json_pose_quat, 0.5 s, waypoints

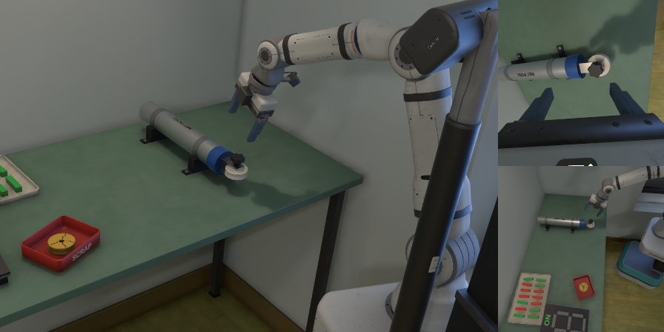R 579 263 199, 33 17 -93, -90 -24 -36, 90. Camera -828 774 900, 82 -32 -48, -31 -95 10
{"arm": {"position": [0.579, 0.263, 0.199], "rotation": [0.170, -0.782, 0.594, -0.082], "gripper": 0.090}}

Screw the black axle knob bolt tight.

{"done": true}
